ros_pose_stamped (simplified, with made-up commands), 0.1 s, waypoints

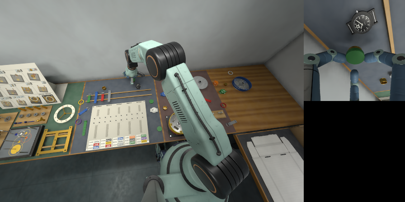R 588 316 850, 10 20 -97, -56 82 11, 36, tips 0 -25 132, 24 15 132, -22 13 131. Base. Head -6 63. Camera 35 204 1510, 45 -5 -89, -11 -99 0
pose: {position: {x: 0.5881, y: 0.3160, z: 0.8499}, orientation: {x: -0.288, y: 0.951, z: 0.083, w: 0.079}}
gripper: {position: 0.0364}
thumb: {thumb_x: 0.0000, thumb_y: -0.0252, thumb_z: 0.1324}
index: {index_x: 0.0239, index_y: 0.0149, index_z: 0.1324}
middle: {middle_x: -0.0218, middle_y: 0.0127, middle_z: 0.1310}
base: {forward: 0.0000, left: 0.0000, turn_left: 0.000}
head: {pan: -0.105, tilt: 1.097}

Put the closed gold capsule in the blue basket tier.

pose: {position: {x: 0.5885, y: 0.3155, z: 0.8494}, orientation: {x: -0.288, y: 0.951, z: 0.083, w: 0.079}}
gripper: {position: 0.0325}
thumb: {thumb_x: 0.0000, thumb_y: -0.0234, thumb_z: 0.1318}
index: {index_x: 0.0218, index_y: 0.0121, index_z: 0.1310}
middle: {middle_x: -0.0215, middle_y: 0.0126, middle_z: 0.1308}
base: {forward: 0.0008, left: -0.0903, turn_left: 0.001}
head: {pan: -0.095, tilt: 1.096}
